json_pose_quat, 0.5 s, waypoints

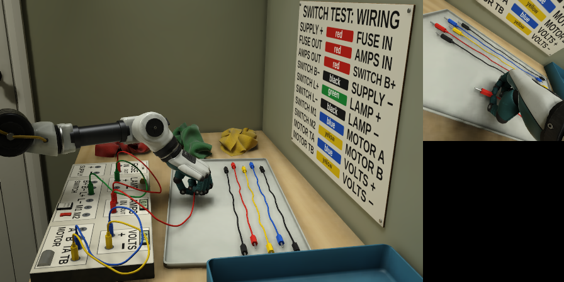R 652 -340 10, 4 7 -100, 83 -56 -1, 0, tips 18 37 105, 19 52 107, 7 44 68, -10 40 60, -21 40 54. Base. Camera 136 -1240 503, 50 80 -31, 85 -53 0
{"arm": {"position": [0.652, -0.340, 0.010], "rotation": [0.022, -0.881, -0.471, -0.035], "gripper": 0.000, "thumb": [0.018, 0.037, 0.105], "index": [0.019, 0.052, 0.107], "middle": [0.007, 0.044, 0.068], "ring": [-0.010, 0.040, 0.060], "little": [-0.021, 0.040, 0.054]}, "base": [0.000, 0.000, 0.000]}

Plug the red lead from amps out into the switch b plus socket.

{"arm": {"position": [0.652, -0.340, 0.041], "thumb": [0.019, 0.048, 0.100], "index": [0.021, 0.042, 0.101], "middle": [0.007, 0.044, 0.063], "ring": [-0.010, 0.041, 0.056], "little": [-0.021, 0.042, 0.051]}}
